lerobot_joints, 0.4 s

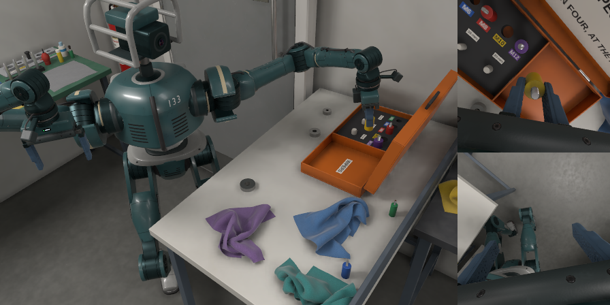R joints 140 59 -96 117 -49 110 -116, 299 -239 292, 0 0 -100, 0 -100 0, 110. L joints 84 114 -66 96 88 -103 50, 219 648 154, 5 13 -99, 93 -36 -1, 26. Torso joints 252. Base. Camera 1143 55 879, -78 11 -62, 21 97 -9
{"right_j1.pos": 140.5, "right_j2.pos": 58.6, "right_j3.pos": -96.0, "right_j4.pos": 116.6, "right_j5.pos": -48.5, "right_j6.pos": 109.9, "right_j7.pos": -115.7, "right_grip.pos": 100, "left_j1.pos": 83.6, "left_j2.pos": 114.1, "left_j3.pos": -66.0, "left_j4.pos": 96.2, "left_j5.pos": 88.0, "left_j6.pos": -102.9, "left_j7.pos": 50.3, "left_grip.pos": 23, "t1.pos": 252.0, "forward.pos": 0.0, "left.pos": 0.0, "turn_left.pos": 0.0}

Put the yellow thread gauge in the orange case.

{"right_j1.pos": 140.5, "right_j2.pos": 58.5, "right_j3.pos": -96.0, "right_j4.pos": 116.4, "right_j5.pos": -48.5, "right_j6.pos": 110.0, "right_j7.pos": -115.8, "right_grip.pos": 100, "left_j1.pos": 80.4, "left_j2.pos": 115.3, "left_j3.pos": -67.3, "left_j4.pos": 81.3, "left_j5.pos": 85.4, "left_j6.pos": -99.1, "left_j7.pos": 46.3, "left_grip.pos": 13, "t1.pos": 250.6, "forward.pos": 0.0, "left.pos": 0.0, "turn_left.pos": 0.0}
